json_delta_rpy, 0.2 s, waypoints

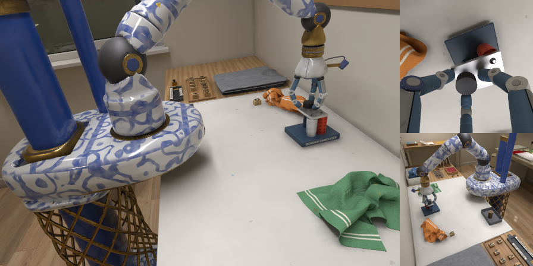R 577 87 108, 0 -2 -100, -70 -71 1, 40, tips 0 -28 146, 24 14 147, -25 14 146. Base. Camera 184 -614 463, 4 87 -49, 98 -12 -13

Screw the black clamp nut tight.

{"arm": {"position": {"x": 0.2, "y": -0.2, "z": 0.9}, "rotation": {"roll": 0.3, "pitch": 0.3, "yaw": 27.0}, "grip": 0.29, "thumb": {"thumb_x": 0.0, "thumb_y": -0.2, "thumb_z": 0.0}, "index": {"index_x": 0.1, "index_y": 0.1, "index_z": 0.0}, "middle": {"middle_x": 0.0, "middle_y": -0.4, "middle_z": 0.0}}, "base": {"forward": 0.0, "left": 0.1, "turn_left": 0.0}}
